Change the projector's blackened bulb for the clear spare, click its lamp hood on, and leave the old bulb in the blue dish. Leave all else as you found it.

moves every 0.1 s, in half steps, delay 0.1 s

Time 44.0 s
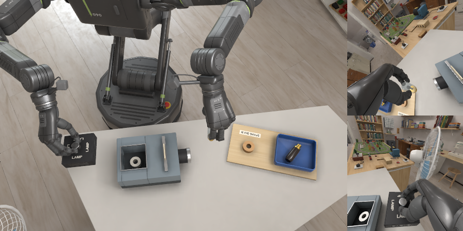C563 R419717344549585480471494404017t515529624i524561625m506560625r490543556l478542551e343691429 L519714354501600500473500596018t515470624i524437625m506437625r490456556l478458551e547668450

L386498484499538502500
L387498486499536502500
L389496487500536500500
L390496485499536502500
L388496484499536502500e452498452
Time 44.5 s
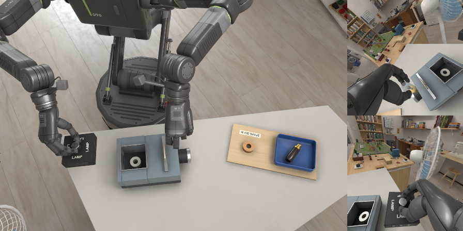C563 R419717344549585480471494404017t515529624i524561625m506560625r490543556l478542551e343691429 L491714349501600501504499600018t515470624i524437625m506437625r490456556l478458551e537663440

L388498484497536501500e450502451
L391506485498532499500e446504452
L399516488500526500500e447508454
L421528492499516502500e462518461
L447530494e478524470
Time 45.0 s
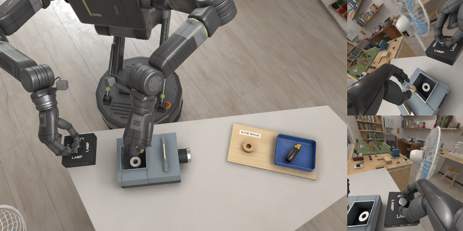C563 R419717344549585480471494404017t515529624i524561625m506560625r490543556l478542551e343691429 L464716344500600501531499595018t515470624i524437625m506437625r490456556l478458551e524662429

L475524499e488520479
L489506501500500500500
hold
hold
hold
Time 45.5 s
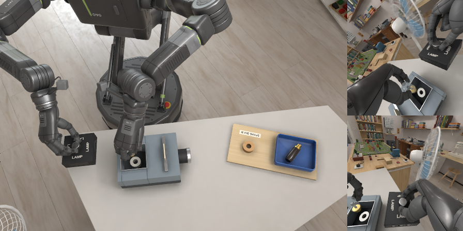C563 R419717344549585480471494404017t515529624i524561625m506560625r490543556l478542551e343691429 L460720344500600500532500595018t515470624i524437625m506437625r490456556l478458551e521665425

hold
hold
hold
L501498502
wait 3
L497520503
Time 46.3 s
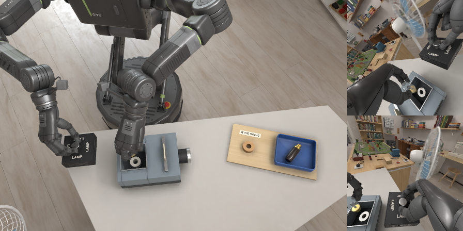C563 R419717344549585480471494404017t515529624i524561625m506560625r490543556l478542551e343691429 L460721344500600500532500595018t515470624i524437625m506437625r490456556l478458551e522666425

L497542503
L499550504
L499542502
L499534504
L499530504
